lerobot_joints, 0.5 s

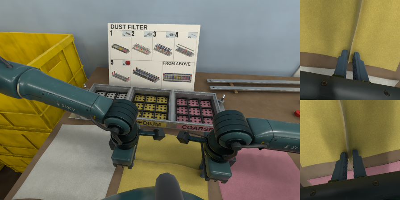R joints 69 45 -87 133 -109 91 0, 301 -135 14, 0 1 -100, 100 -4 0, 13. L joints 93 32 -111 127 -100 73 3, 312 88 14, 1 0 -100, -100 6 -1, 13. Torso joints 270. Base. Head 6 43. Camera 111 8 463, 73 7 -68, 10 -100 0
{"right_j1.pos": 68.7, "right_j2.pos": 45.1, "right_j3.pos": -87.1, "right_j4.pos": 132.9, "right_j5.pos": -109.4, "right_j6.pos": 90.9, "right_j7.pos": -0.3, "right_grip.pos": 11, "left_j1.pos": 92.9, "left_j2.pos": 31.6, "left_j3.pos": -110.9, "left_j4.pos": 127.1, "left_j5.pos": -100.3, "left_j6.pos": 73.0, "left_j7.pos": 3.3, "left_grip.pos": 11, "t1.pos": 270.2, "forward.pos": 0.0, "left.pos": 0.0, "turn_left.pos": 0.0, "pan.pos": 5.6, "tilt.pos": 43.0}

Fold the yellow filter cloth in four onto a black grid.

{"right_j1.pos": 68.5, "right_j2.pos": 45.1, "right_j3.pos": -87.4, "right_j4.pos": 132.7, "right_j5.pos": -109.8, "right_j6.pos": 90.6, "right_j7.pos": -0.4, "right_grip.pos": 8, "left_j1.pos": 92.5, "left_j2.pos": 31.6, "left_j3.pos": -111.1, "left_j4.pos": 126.9, "left_j5.pos": -100.7, "left_j6.pos": 72.8, "left_j7.pos": 3.4, "left_grip.pos": 8, "t1.pos": 269.8, "forward.pos": -0.1, "left.pos": 0.1, "turn_left.pos": 0.0, "pan.pos": 5.6, "tilt.pos": 43.0}
